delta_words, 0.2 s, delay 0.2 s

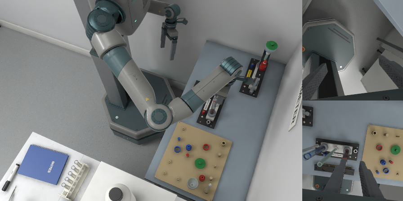R 248 1246 625, 0 100 0, -42 1 -91, 33. L 6 1472 1060, -13 92 -36, 38 -29 -88, 128. Base. Camera 2309, -5 89 45, 100 6 0

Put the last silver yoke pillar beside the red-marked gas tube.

R left 21 down 8 near 117 tipaway 0 L right 0 B500500500
